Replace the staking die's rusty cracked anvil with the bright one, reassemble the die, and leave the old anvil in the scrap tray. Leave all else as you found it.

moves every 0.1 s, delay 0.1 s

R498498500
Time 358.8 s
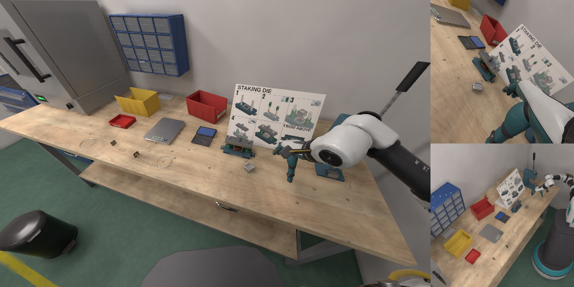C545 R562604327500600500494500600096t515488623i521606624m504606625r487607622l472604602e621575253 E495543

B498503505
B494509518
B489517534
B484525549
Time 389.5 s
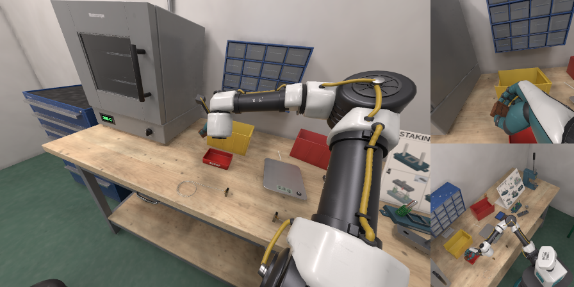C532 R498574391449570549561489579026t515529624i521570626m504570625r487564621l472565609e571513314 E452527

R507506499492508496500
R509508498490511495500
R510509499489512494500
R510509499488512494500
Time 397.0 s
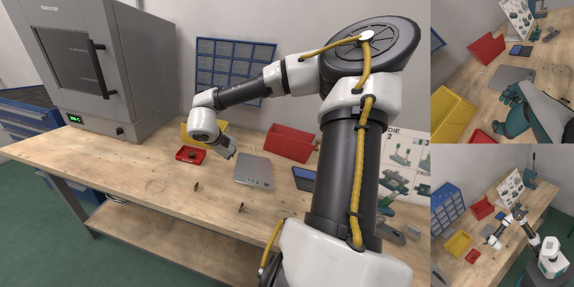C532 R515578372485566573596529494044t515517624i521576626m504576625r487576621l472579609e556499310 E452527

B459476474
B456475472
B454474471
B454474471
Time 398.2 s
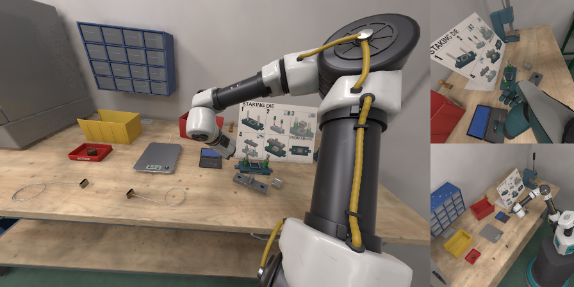C532 R515578372484566573596529494044t515517624i521576626m504576625r487576621l472579609e555499310 E452527

B459477475
B462478476
B464479477
B468481479
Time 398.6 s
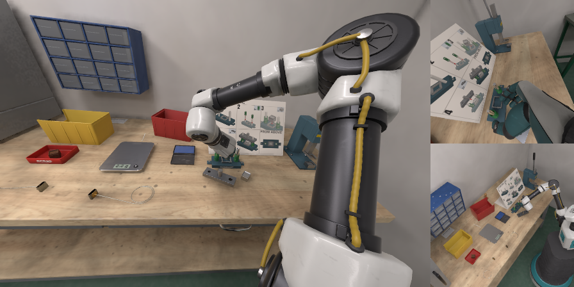C532 R514578372484566573596529494044t515517624i521576626m504576625r487576621l472579609e554499310 E452527

B470483481
B475485484
B479487486
B483490489
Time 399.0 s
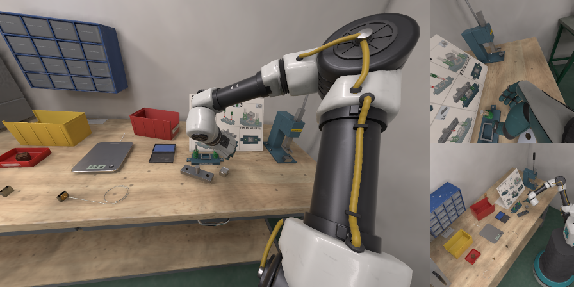C532 R514578372484566574596529494044t515517624i521576626m504576625r487576621l472579609e554499311 E452527

B487493492
B491495495
B495497497
hold
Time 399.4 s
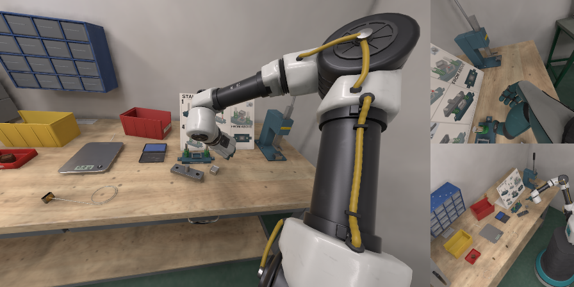C532 R514578372484566574596529494044t515517624i521576626m504576625r487576621l472579609e554499310 E452527

hold
hold
hold
hold
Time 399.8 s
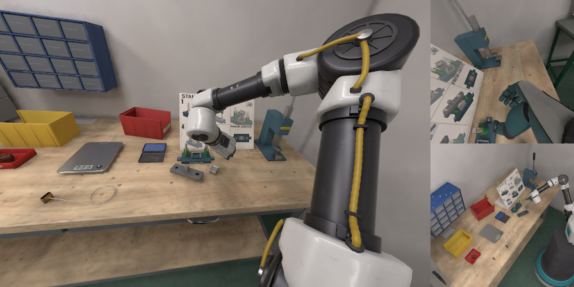C532 R515578373485566573596529494044t515517624i521576626m504576625r487576621l472579609e555499310 E452527

Rt500499500i500501500m500501500r500502500l500501500
R500501498497502500500t500495500i500505500m500505500r500506500l500505500
R499504498493504500500
R498507498489507499500
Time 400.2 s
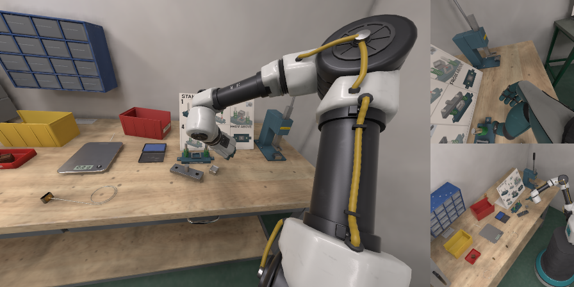C532 R515579372486569571595528490051t514514624i521580626m504580625r487581621l472583609e554500311 E452527

R498508498486508499500
R498510498485509499500
R498511498484510499500
R498511498484510499500
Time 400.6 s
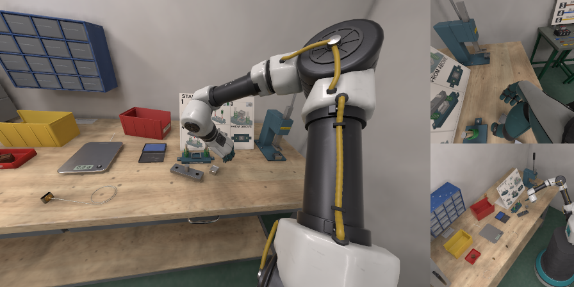C532 R514585371496583556593523473053t514513624i521581626m504581625r487582621l472583609e548501315 E452527

R497511498484510499500
R498511499484509500500
R498512499484509500500
R499512499484510500500
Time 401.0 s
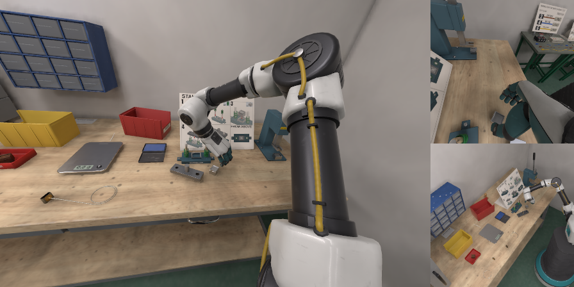C532 R514590371502593536588515456053t514513624i521581626m504581625r487582621l472583609e542506320 E452527

R499512499485510499500
R499510498486508499500
R499508498488506499500
R499505498492505500500
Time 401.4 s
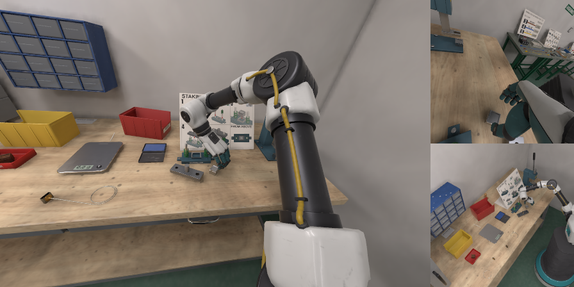C532 R513595370507599515582503444053t514513624i521581626m504581625r487582621l472583609e536512325 E452527

R500503499495503500500
R500501499497502500500
R500500498
hold
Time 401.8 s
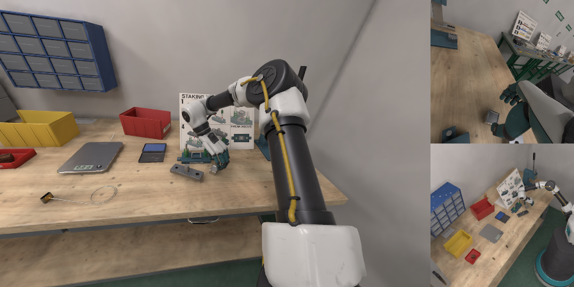C532 R513597369507599510580500441053t514513624i521581626m504581625r487582621l472583609e534514327 E452527

hold
hold
R499501500500497500500
R497504501500494500500
R495508502500492500500
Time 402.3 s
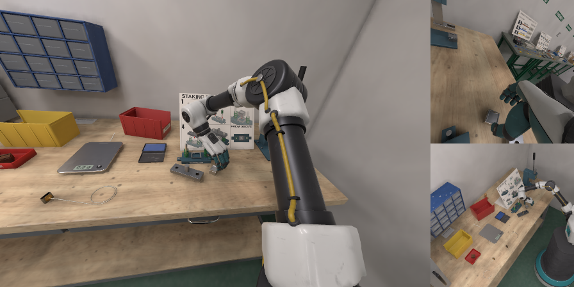C532 R513598370507599510582500443053t514513624i521581626m504581625r487582621l472583609e533515327 E452527

R495511502500492500500
R497515501
R499517499
R500514498
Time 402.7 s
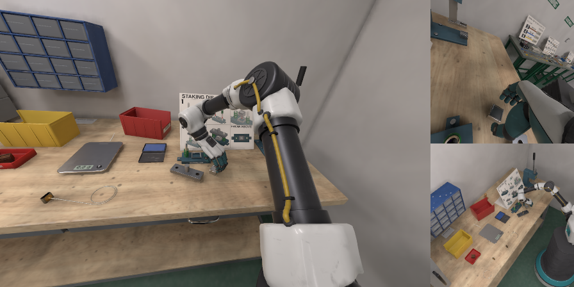C532 R511603371506599510586500450053t514513624i521581626m504581625r487582621l472583609e530517328 E452527

R500510498
R500505499
R500503499
hold
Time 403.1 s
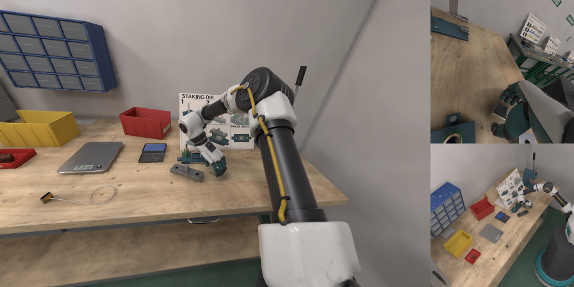C532 R511608371506599510586500450053t514513624i521581626m504581625r487582621l472583609e530518329 E452527

hold
hold
Rt501506500i500495500m500495500r500495500l500495500
hold
Rt500505500i500495500m500495500r500495500l500495500
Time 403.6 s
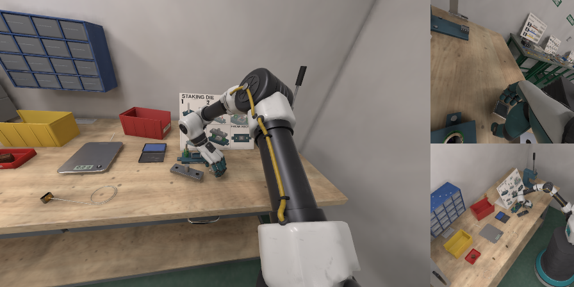C532 R511608371506599510586500450048t515515624i521578626m504578625r487579621l473580609e529518329 E452527

Rt500504500i500494500m500495500r500496500l500495500
Rt500503500i500494500m500495500r500495500l500495500
Rt500503500i500494500m500495500r500496500l500495500
Rt500503500i500499500m501500500r500496500l500495500
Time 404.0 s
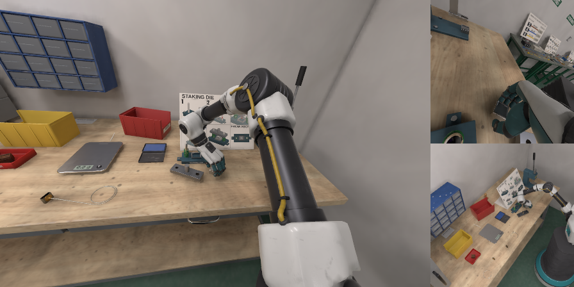C532 R511608371506599510586500450037t515520624i521571626m504572626r487573621l473574609e529518329 E452527

R500498498t500504501m500501500r500496500l500495500
Rt500504501r500496500l500495500
Rt500505500r500496500l500495500
Rt500507500r500496500l500495500
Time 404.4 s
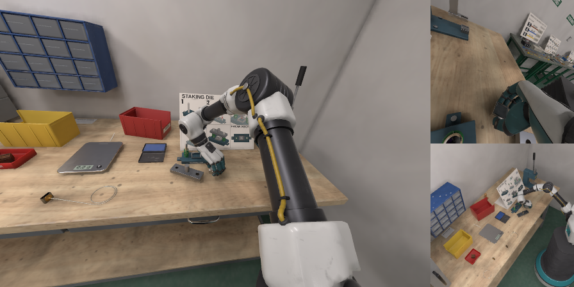C532 R511608371506599510586500450032t515524625i521571626m504572626r487568621l473568609e530518329 E452527

Rt500504499i500497500m500499500l499500500
Rt501510497i500493499m500497499l500502500
Rt501518494i500488497m500494498
Rt502523492i500487496m500493498
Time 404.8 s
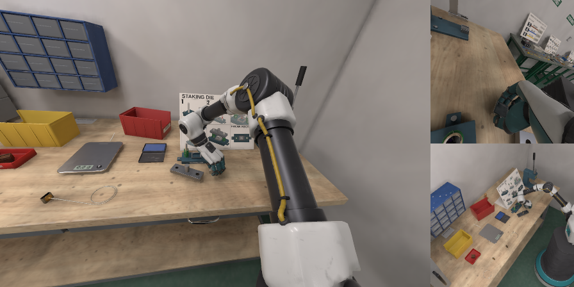C532 R511608371506599510586500450028t515528624i521570626m504572625r487565621l472567609e530518329 E452527

hold
Ri499486496m501493498l500499500
Rt502521493
hold
hold
